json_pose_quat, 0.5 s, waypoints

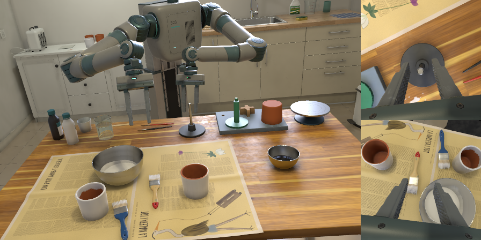R 631 -559 250, 41 -22 -88, -48 -88 0, 52. L 433 -206 120, 18 -23 -95, -78 -63 0, 45. Base. Camera 1591 -987 731, -77 48 -43, 56 82 -9
{"right": {"position": [0.631, -0.559, 0.250], "rotation": [0.059, 0.941, -0.239, 0.233], "gripper": 0.052}, "left": {"position": [0.433, -0.206, 0.120], "rotation": [0.066, 0.893, -0.424, 0.135], "gripper": 0.045}, "base": [0.000, 0.000, 0.000]}

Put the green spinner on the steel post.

{"left": {"position": [0.456, -0.130, 0.188], "rotation": [0.057, 0.919, -0.362, 0.146], "gripper": 0.056}}
